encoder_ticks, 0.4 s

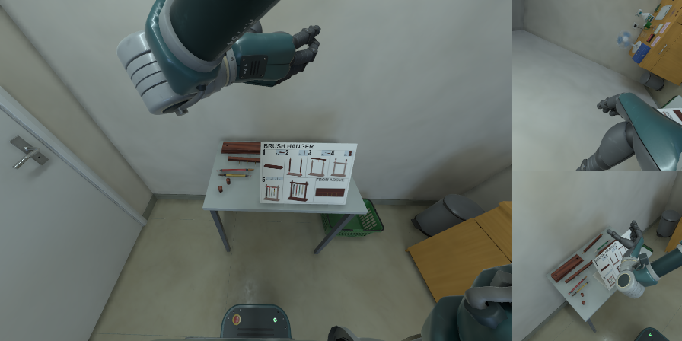R joints 156 -5 -129 107 -97 109 52, 504 -36 689, 95 -27 17, -23 -95 -21, 96, tips 15 -12 123, 21 106 124, 4 106 125, -13 107 122, -28 104 102. Torso joints 826. Base. Camera 126 5 744, 66 0 -75, 1 -100 0
3822,1996,583,3269,949,3284,2645,96,15,-12,123,21,106,124,4,106,125,-13,107,122,-28,104,102,826,0,0,2048

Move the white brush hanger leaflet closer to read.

3824,1996,585,3271,951,3285,2645,96,15,-12,123,21,106,124,4,106,125,-13,107,122,-28,104,102,826,1,-1,2048
